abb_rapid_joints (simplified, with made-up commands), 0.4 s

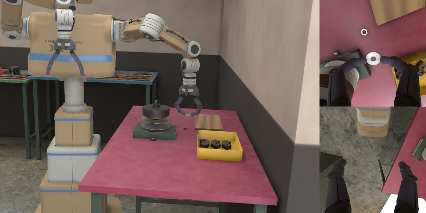R joints 127 -9 -98 98 -70 33 111, 284 7 280, 0 0 -100, 0 100 0, 126, tips 0 -74 146, 0 74 147. L joints 100 15 116 97 61 5 41, 279 561 87, 1 0 -100, 47 88 1, 29, tips 0 25 130, 0 -21 131. Torso joints 541. Base. Camera 1871 270 513, -97 10 -23, 9 100 3
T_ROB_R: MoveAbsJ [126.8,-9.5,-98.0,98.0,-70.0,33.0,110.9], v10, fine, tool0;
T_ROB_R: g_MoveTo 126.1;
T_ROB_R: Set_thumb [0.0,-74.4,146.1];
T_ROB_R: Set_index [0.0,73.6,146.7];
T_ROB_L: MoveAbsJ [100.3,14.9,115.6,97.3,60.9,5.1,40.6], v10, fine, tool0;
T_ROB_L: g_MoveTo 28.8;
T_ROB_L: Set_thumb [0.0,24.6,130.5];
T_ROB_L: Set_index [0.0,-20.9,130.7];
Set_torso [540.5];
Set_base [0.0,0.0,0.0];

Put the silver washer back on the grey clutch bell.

T_ROB_L: MoveAbsJ [108.4,1.8,111.0,111.6,63.8,8.5,40.1], v200, fine, tool0;
T_ROB_L: g_MoveTo 14.1;
T_ROB_L: Set_thumb [0.0,20.7,129.0];
T_ROB_L: Set_index [0.0,-15.4,128.5];
Set_base [-0.2,0.2,0.0];
